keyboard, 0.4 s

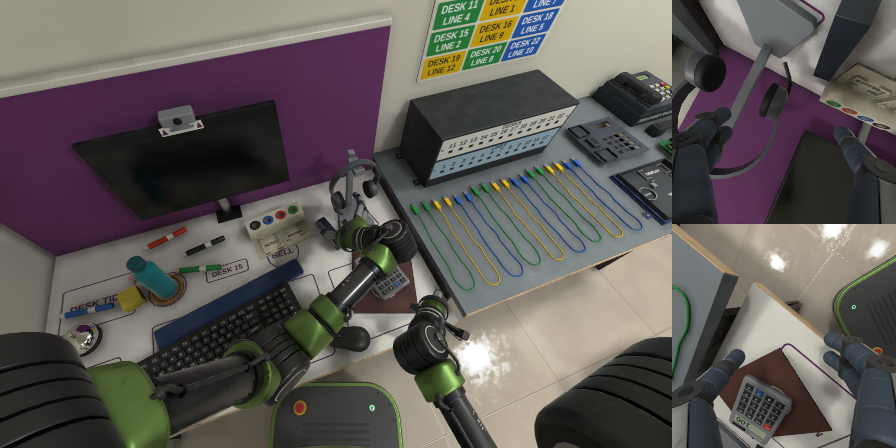R 229 787 223, 20 96 21, -45 28 -85, 87, tips 0 -52 145, 12 51 146, -12 51 147. L 6 704 493, -30 42 86, -83 34 -45, 113, tips 0 65 146, 12 -65 147, -12 -65 147. Base. Head 0 57. Camera 1597, 0 84 54, 100 0 0

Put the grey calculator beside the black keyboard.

L> a16 f10 s12 i10 q15 l21 z13 thumb 0 2 -1 index 0 -1 0 middle 0 -2 0
